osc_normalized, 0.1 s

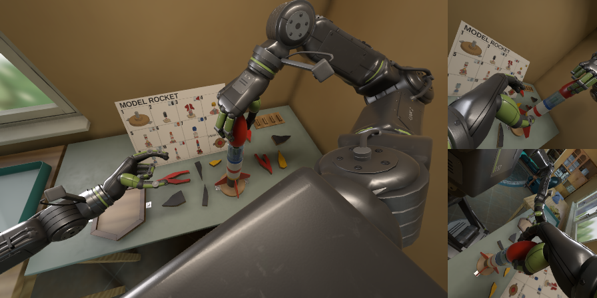R 281 -217 358, -1 0 -100, 0 100 0, 39, tips 16 18 125, 24 72 126, 7 73 125, -10 43 56, -22 42 51. L 343 -17 270, -40 -89 -21, -91 41 0, 64, tips 15 -7 125, 24 -86 126, 6 -86 125, -10 -41 66, -22 -39 60. Base. Camera 81 -40 673, 46 -31 -83, -56 -83 0

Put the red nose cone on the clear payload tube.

[-0.001, 0.002, -0.008, 0.000, 0.000, 0.000, 0.50, 0.000, 0.000, 0.000, 0.000, 0.000, 0.000, 0.000, 0.000, 0.000, 0.000, 0.000, 0.000, 0.000, 0.000, 0.000, 0.000, 0.000, 0.000, 0.000, 0.000, 0.000, -0.34, 0.000, 0.000, 0.000, 0.000, 0.000, 0.000, 0.000, 0.000, 0.000, 0.000, 0.000, 0.000, 0.000, 0.000, 0.000, 0.000, 0.000, 0.000]
